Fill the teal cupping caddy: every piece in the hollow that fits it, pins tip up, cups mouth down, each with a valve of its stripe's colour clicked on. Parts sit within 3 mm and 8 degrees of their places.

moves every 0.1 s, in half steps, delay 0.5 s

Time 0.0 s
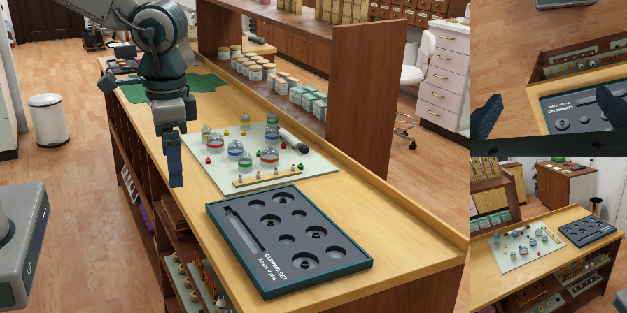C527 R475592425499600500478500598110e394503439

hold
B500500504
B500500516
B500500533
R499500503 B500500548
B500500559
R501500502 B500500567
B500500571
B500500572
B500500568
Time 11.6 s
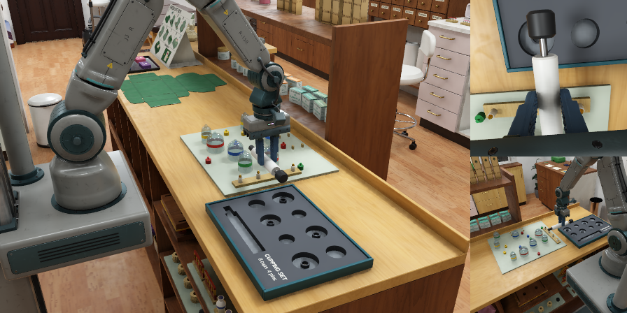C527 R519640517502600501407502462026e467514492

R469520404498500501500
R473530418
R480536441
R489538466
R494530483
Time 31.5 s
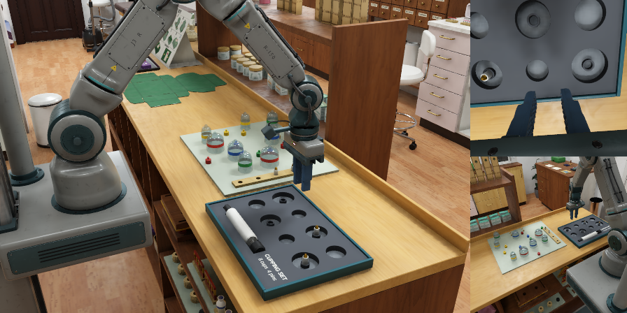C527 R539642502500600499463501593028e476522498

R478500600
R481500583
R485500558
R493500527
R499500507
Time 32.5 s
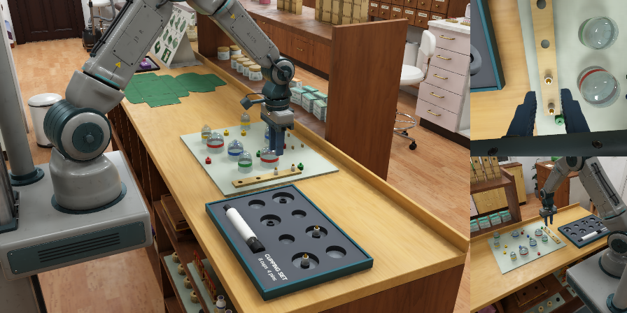C527 R529642544500600500463500593028e470524517

R500554500
R499540498
R499526498
R500512500
R500504500
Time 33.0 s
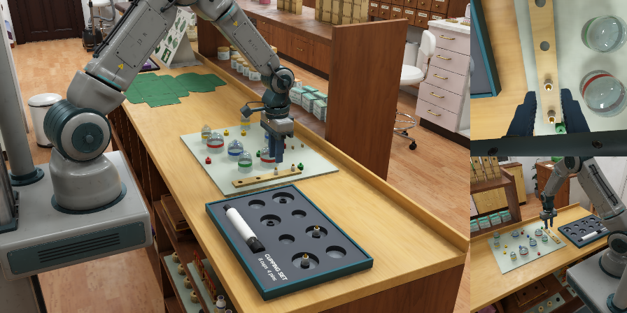C527 R528649544499600500463500593028e472527518

hold
hold
R500500500500500500472
hold
hold
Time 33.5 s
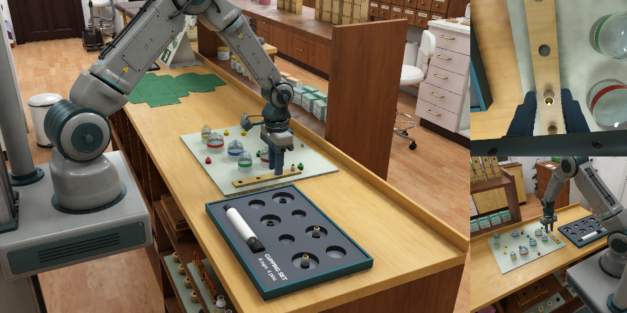C527 R528657544500600500463500593028e476532520

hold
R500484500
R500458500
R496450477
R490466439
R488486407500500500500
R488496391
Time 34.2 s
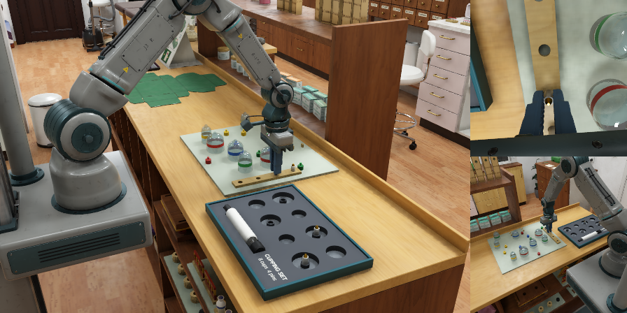C527 R528657544499600500463500593010e476531520

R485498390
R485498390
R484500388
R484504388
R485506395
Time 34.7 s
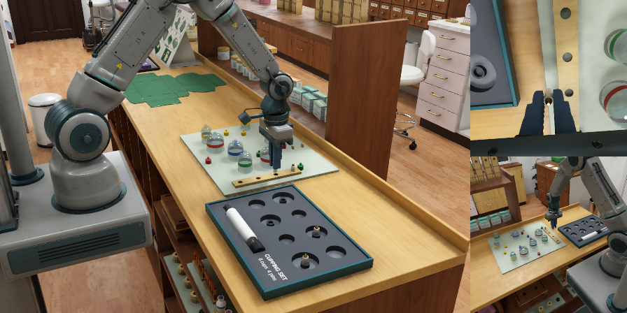C527 R527649529500600500463500593011e472523509

R487508405
R489512424
R493518446
R495518469
hold
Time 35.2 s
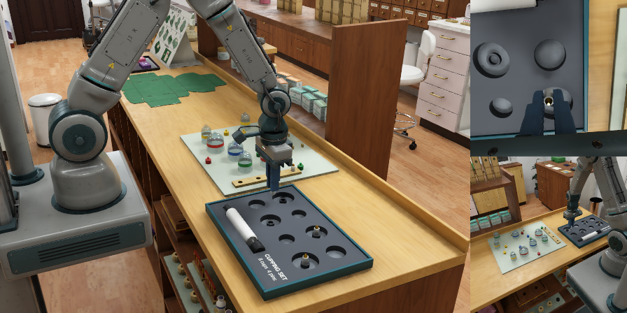C527 R523649502500600501463499593010e472519496

hold
R500500500
hold
R500506500
R501514502
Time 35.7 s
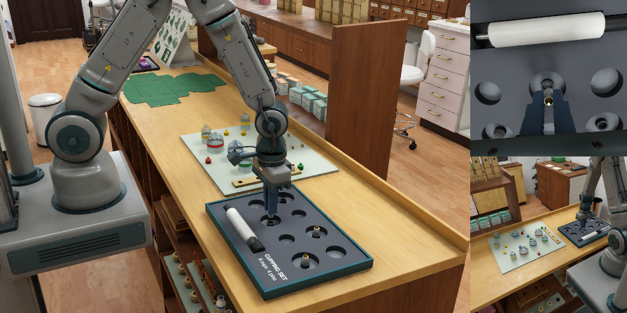C527 R521653484500600501463499593010e475519486

R501522502
R500524500
R500518500
hold
hold
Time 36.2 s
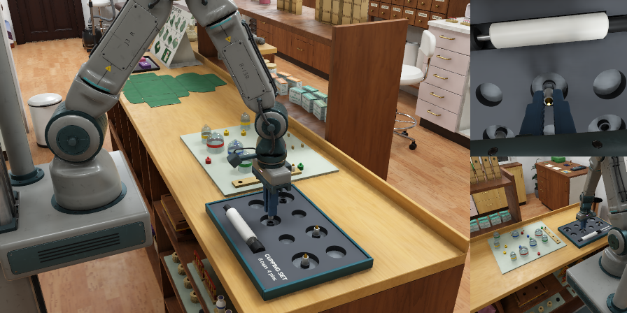C527 R520653484500600500463500593010e475519486

R500504500500500500518
hold
hold
hold
R500494500
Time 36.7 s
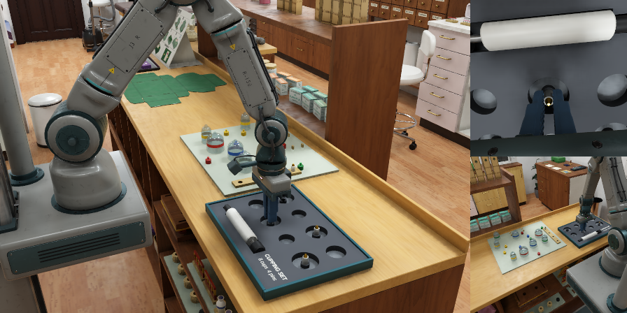C527 R520658484500600500463500593010e479522486

R502472499e481484511
R502450504e464472512
R507440525
R515442546
R523458571
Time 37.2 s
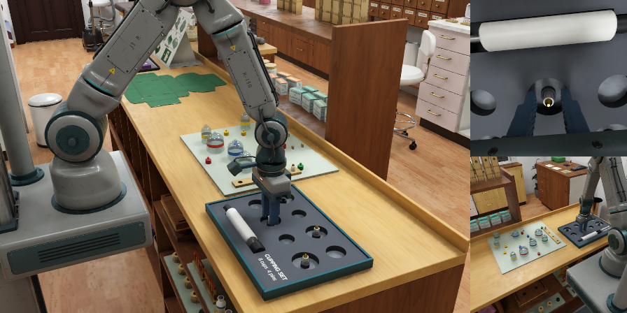C527 R520658484500600500463500593028e479522486

R529474588
R531488596
R531494598
R531496598
R531498598
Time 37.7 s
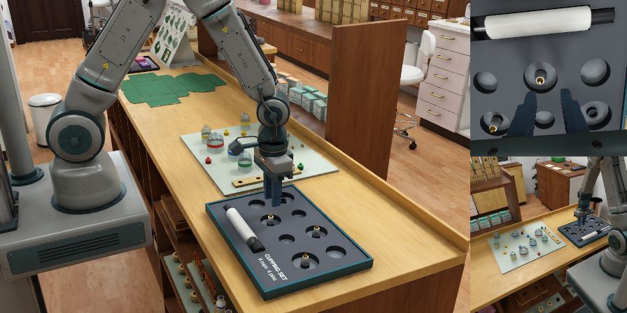C527 R523645491500600500463500593028e470516492

R531500596
R531500596
R531500596
R530500594
R526500581
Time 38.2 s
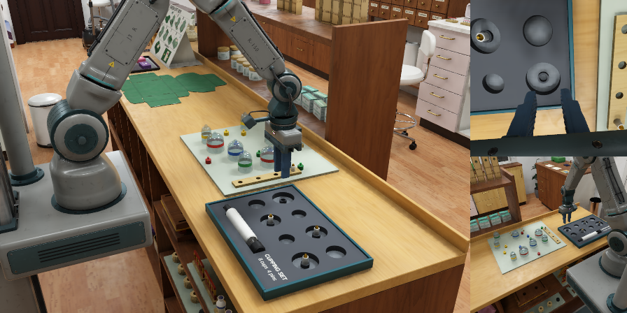C527 R531642517500600500463500593028e472521505

R521500561
R510500533
hold
R500500500
hold
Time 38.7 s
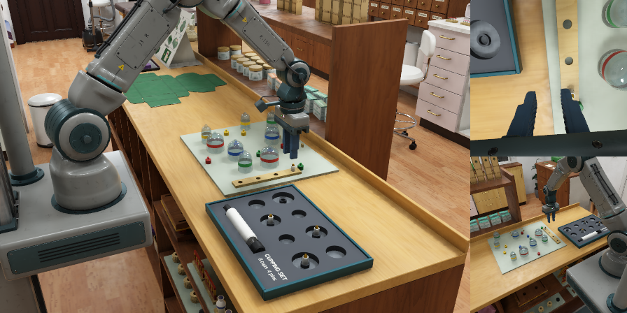C527 R539642543499600500463500593028e476530517

R500506500
R499528498
R499550498
R502560499
R500554500
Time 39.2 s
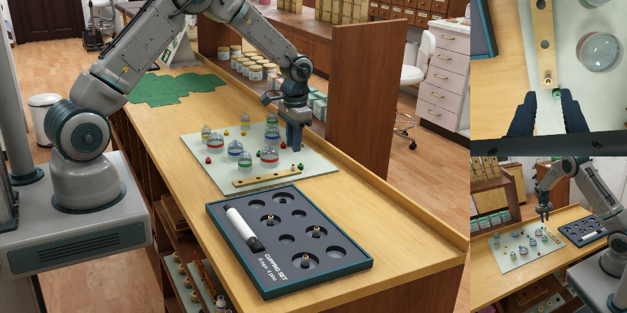C527 R541642549500600500463500593028e477532520

R500540500
R500526500
R500514500
hold
hold
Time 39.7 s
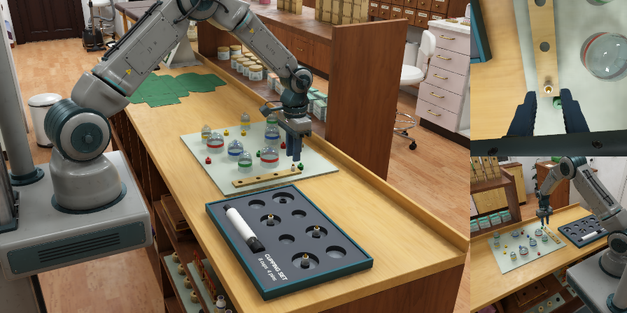C527 R541651549500600500463500593028e480536521

hold
R500500500500500500472
hold
hold
hold
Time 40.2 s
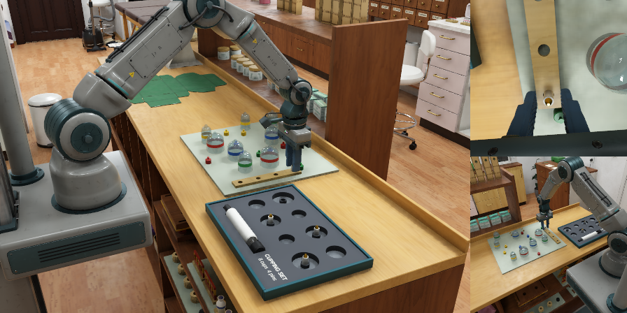C527 R541658549500600500463500593028e482539522

R500496500
R500474500
R499454494
R490458467
R482474438
R478488418
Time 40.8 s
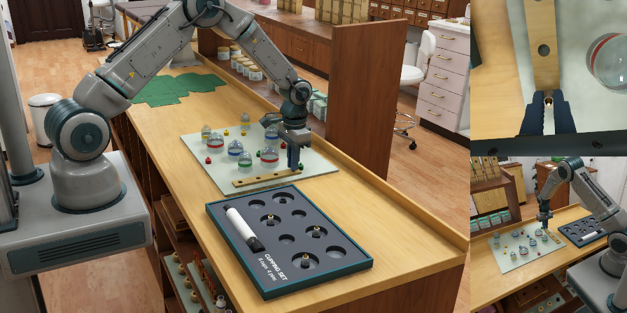C527 R541658549500600500463500593010e482539522

R474494411
R473500407
R473502407
R476506414
R479510426
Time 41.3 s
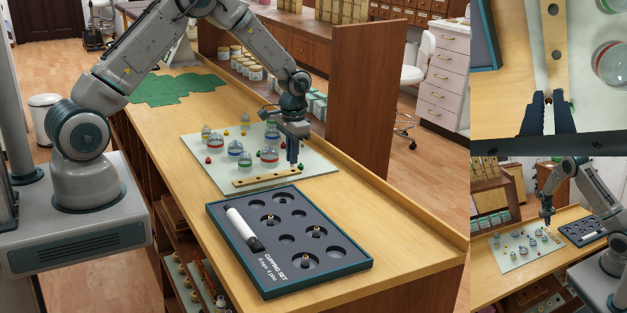C527 R539649540500600500463500593010e478530515

R485518448
R490520467
R495514485
hold
hold
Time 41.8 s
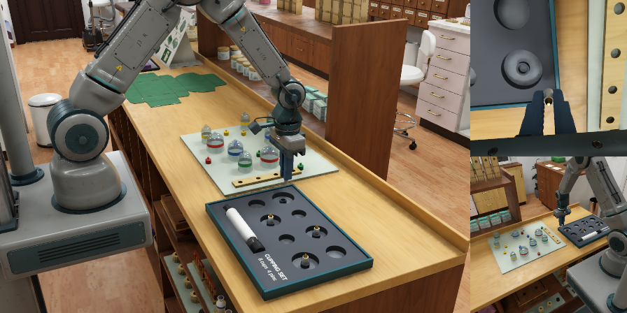C527 R532650516500600501463499593010e477524503

R502510499
R502520499
R502524499
R500522500
R500514500
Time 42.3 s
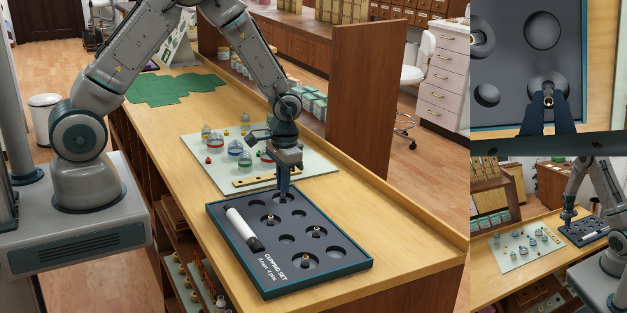C527 R530653510500600500463500593010e478524501

hold
hold
R500500500
hold
hold
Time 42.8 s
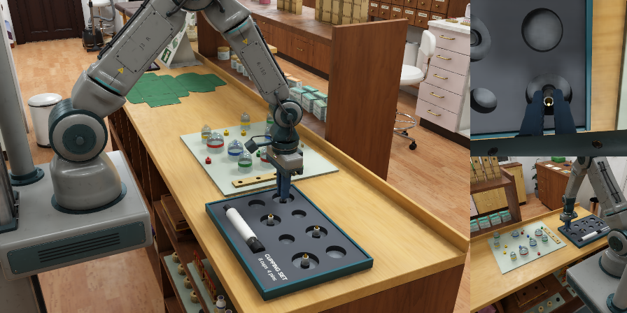C527 R530658510500600500463500593010e481527501

hold
R500500500500500500524
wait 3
R500490500
R501468502
R504448514500498500500
R514438535500492500500
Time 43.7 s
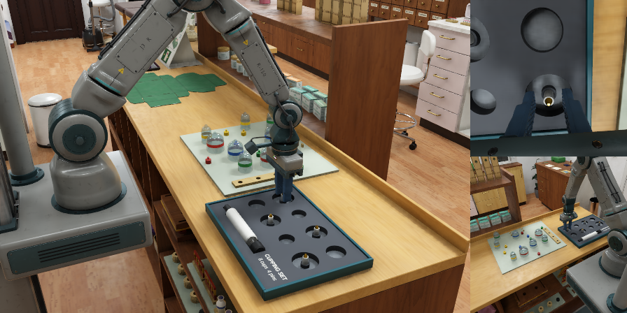C527 R530658510500600500463500593034e481527501

R523442560500484500500
R530460581500478500500
R535478592500474500500
R538492597500474500500
R536498598500474500500
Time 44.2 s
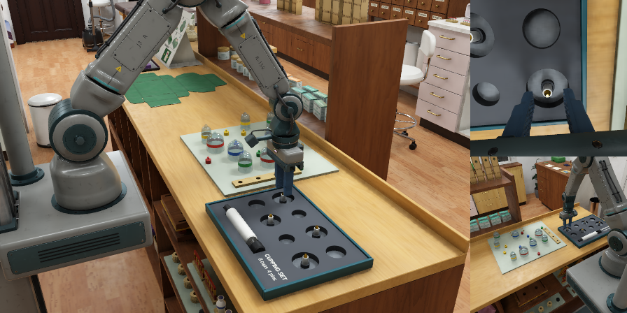C527 R531650512500600500461500592034e476523502

R536500598500472500500
R535500592500474500500
R529500577500480500500
R520500554501486497500
R510500526
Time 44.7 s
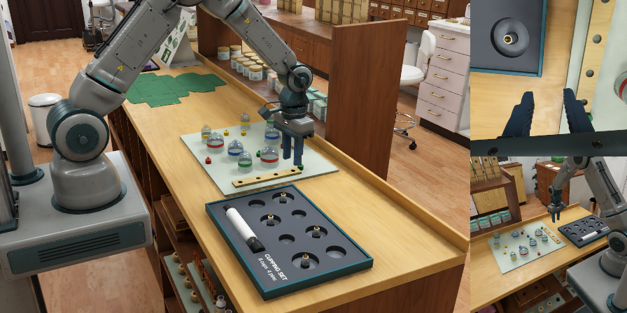C527 R540642535500600500443500582034e478528511

hold
R499500498500500500500
hold
hold
R502532499
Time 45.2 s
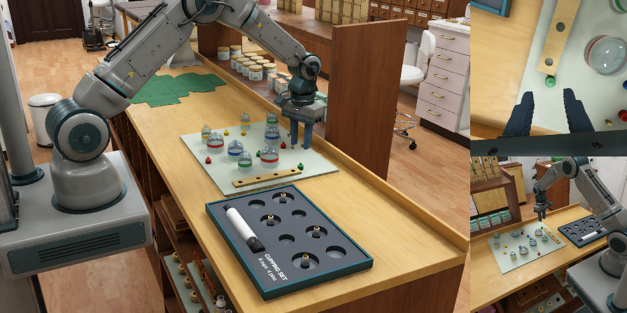C527 R547642555500600500428500569034e483537518

R502564499
R502576499
R500564500
R499548498
R499534498
R500516500
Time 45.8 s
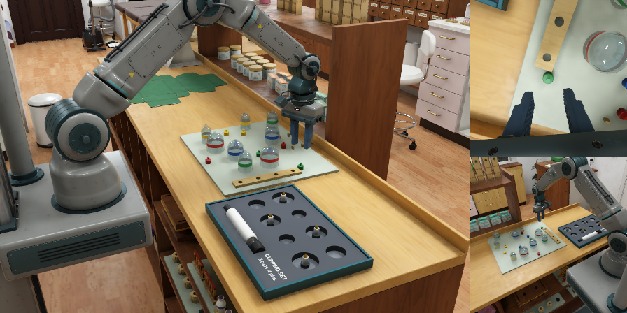C527 R547647555500600500428500569034e485540519

hold
hold
hold
R500500500500500500466
hold
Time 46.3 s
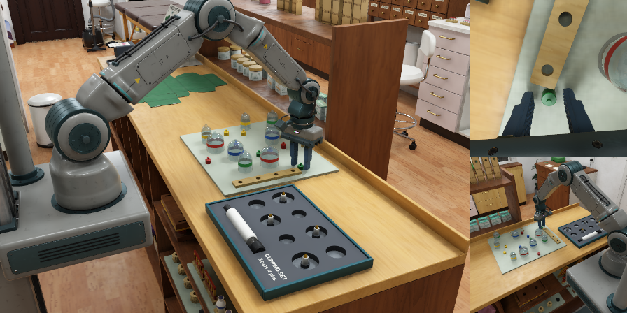C527 R548660555500600500428500569034e488546521

hold
hold
R500496500
R500472500
R496444500
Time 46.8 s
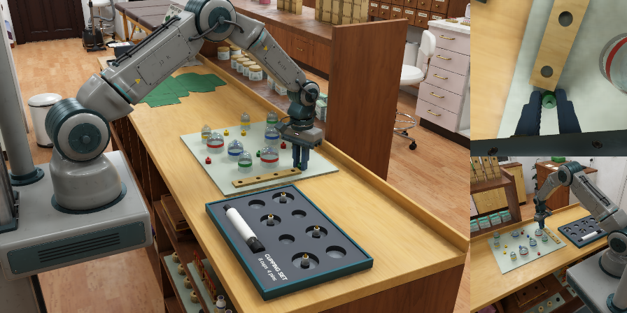C527 R547661555500600500428500569016e488546521

R479424498500506500500
R460420499500512500500
R434432499500518500500
R410452500501526502500
R396476499499532503500
R394492500498534501500
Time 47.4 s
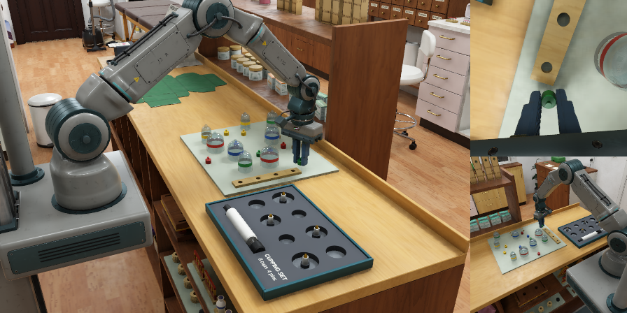C527 R547653555500600500428500570017e484539520

R402502501500530500500
R414506500501526502500
R436512499501518502500
R458516499500512500500
R478512499
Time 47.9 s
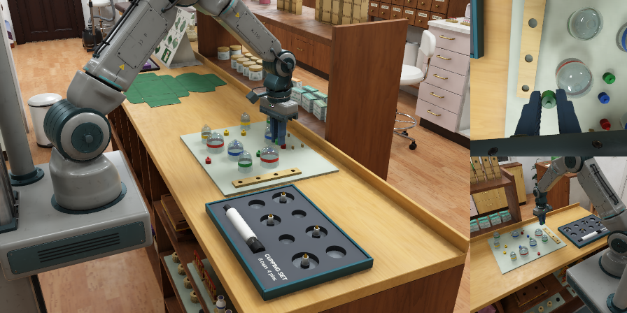C527 R525640554500600500446500584017e466523519

hold
hold
hold
R501508502
R501514502
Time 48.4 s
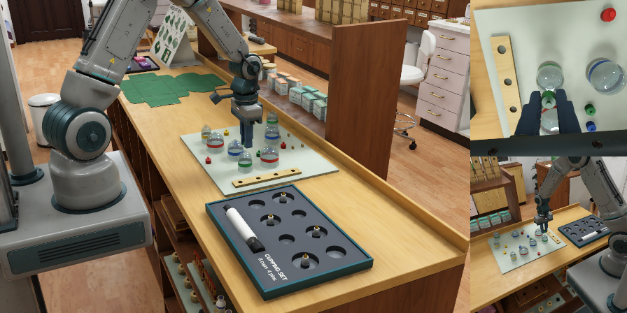C527 R508642554500600500462500593017e459519519

R502518499
R500518500
R500520500
R500520500
R500520500
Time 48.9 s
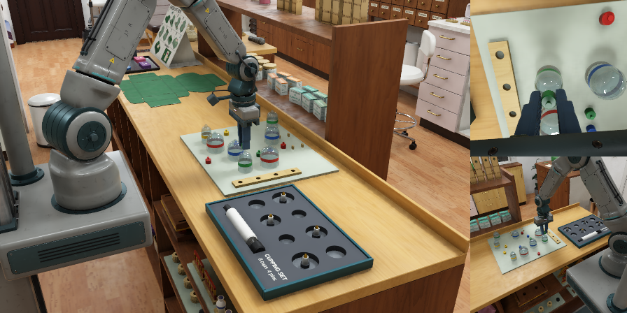C527 R507643554500600500463500593017e459519520

R500522500
hold
hold
R500492500
R501464497
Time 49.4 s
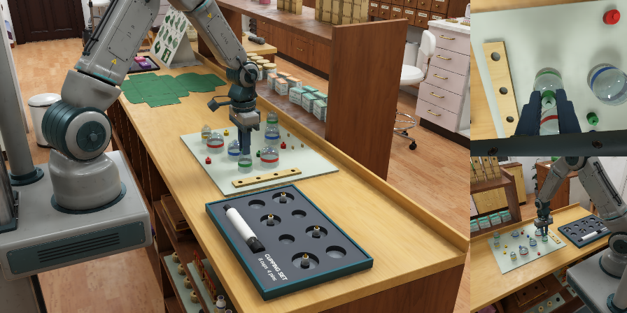C527 R507647554501600501463500593017e461521521

R503434488
R510426473
R526452442
R542480413
R547494397
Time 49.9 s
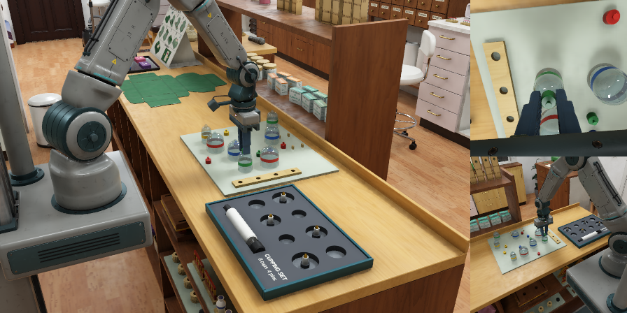C527 R507646555500600500462500593017e460521521

R547498397
R546500400
R546500400498500501500
R546500398e523504469
R546500398e523506469
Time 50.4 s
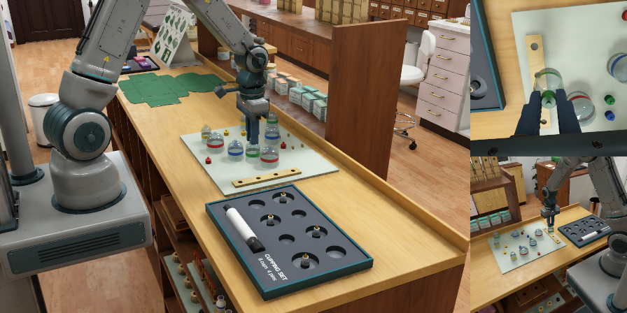C527 R515633537500600500462500593017e458514508

R546500398
R546500398
R547500397
R546500398
R546502398
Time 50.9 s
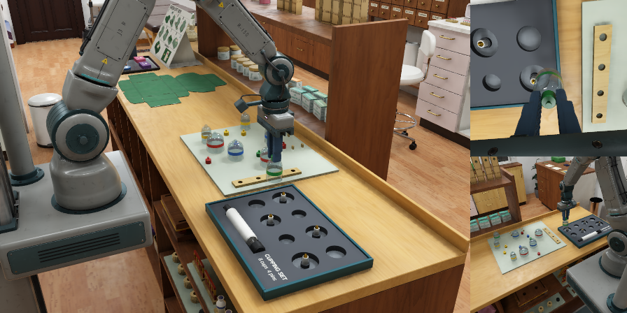C527 R526633512500600500462500593017e463514500

R546502398
R546506400
R545510402
R541518411
R534524425
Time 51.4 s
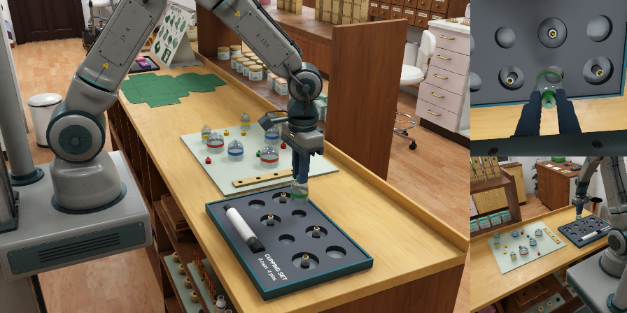C527 R540633482500600500462500593017e473518487

R522530448
R513530470
R506520489
hold
hold
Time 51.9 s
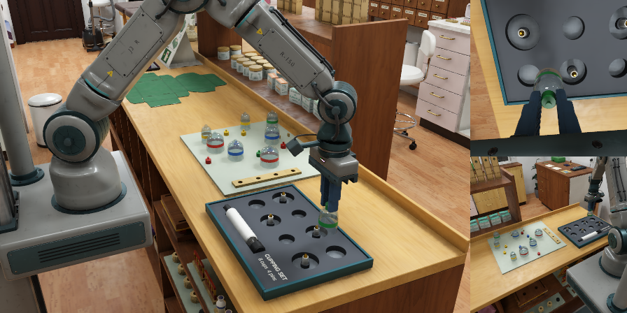C527 R552637457499600500462499593017e484526476

hold
R500500500
hold
R499506498
R498510496
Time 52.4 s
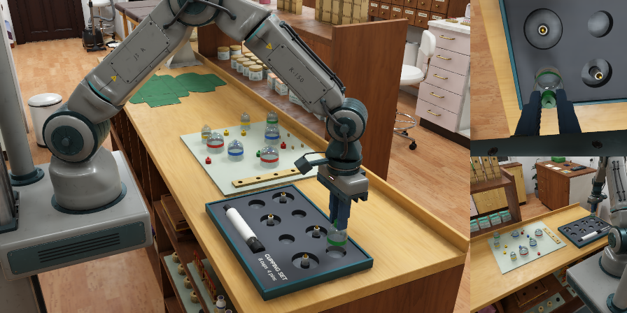C527 R553642454500600500462500593017e487529473

R499514498
R500516500
R500520500
R500520500
R500514500
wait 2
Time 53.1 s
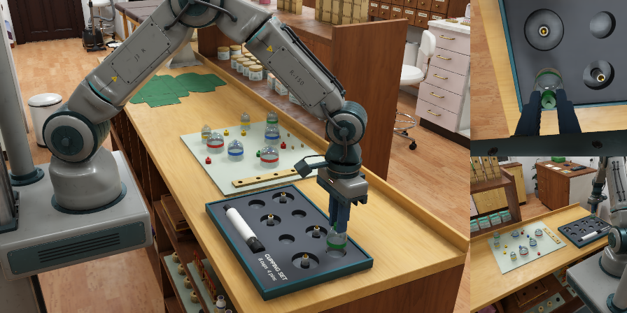C527 R553644453500600500463500593017e488531473

R500500500500500500517
hold
hold
hold
R500486500
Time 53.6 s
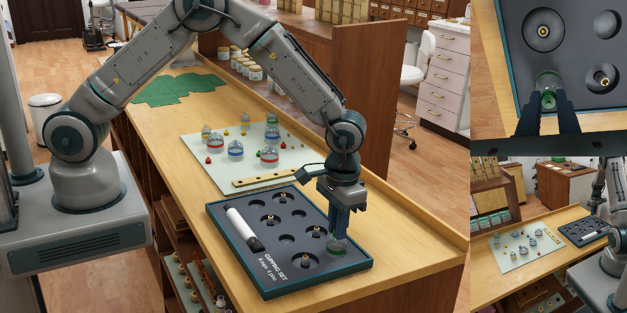C527 R553647453500600500463500593017e489532473

R500460500
R492442512
R479444531
R464460556
R452480577
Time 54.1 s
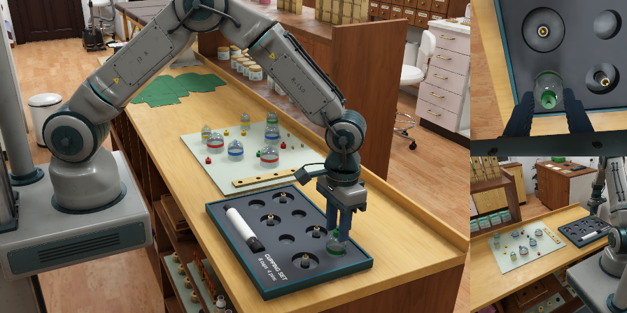C527 R553647453500600500463500593034e489531473

R444494589
R441498593
R441498593
R441500593
R441500593
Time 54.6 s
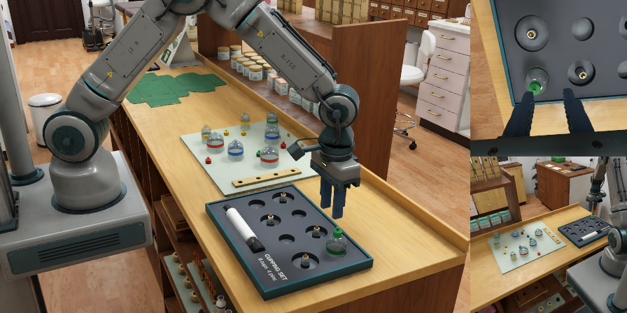C527 R548635462500600500462500593034e479522479

R441500593
R441500593
R443500592
R443500592
R441498593
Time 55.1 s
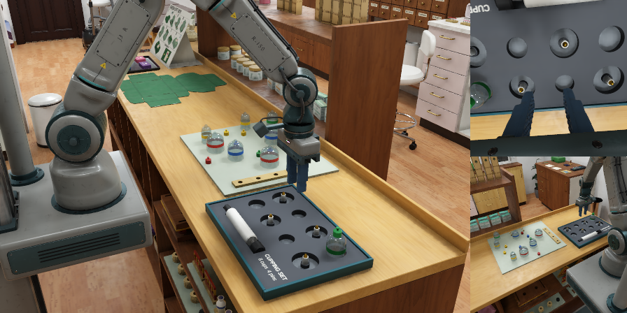C527 R532635487500600500462500593034e467514489

R441500593
R441500593
R440500591
R440500591e469498538
R441500593
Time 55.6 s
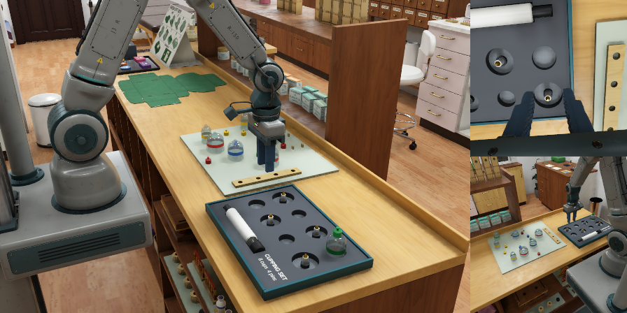C527 R516635512500600500462500593034e457511498

R441502593
R442504590
R441506593
R445512587
R451520575
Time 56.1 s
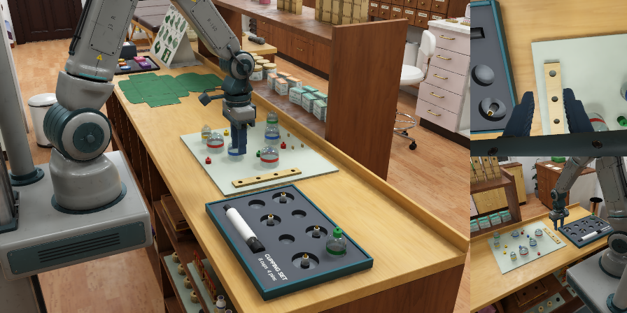C527 R500635536500600499462501593034e449510508

R463526559
R475530538
R489524520
R496512506
hold
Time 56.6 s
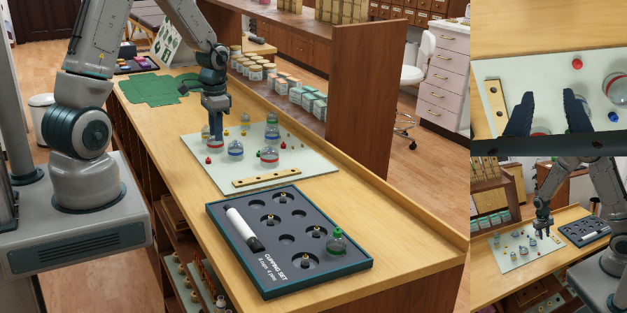C527 R484637560500600499462501593034e444513519

hold
hold
R500532500
R497564499
R499574498
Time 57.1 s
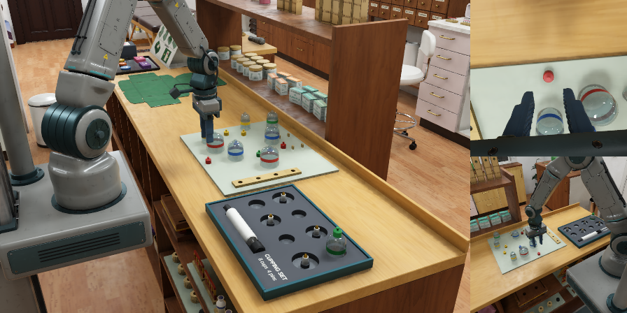C527 R479642568500600499462501593034e445516524

R500564500
R499546498
R500532500
R500516500
R500504500
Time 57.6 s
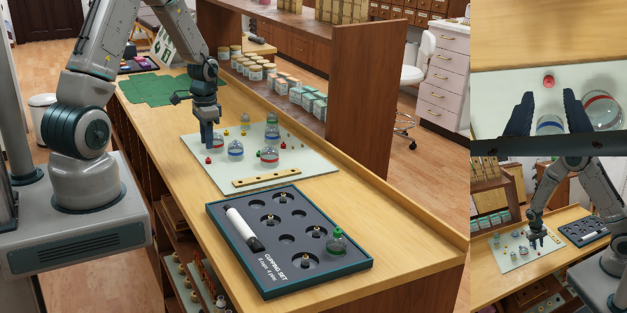C527 R479649568500600499462500593034e447519528

hold
hold
R500500500500500500466
hold
hold
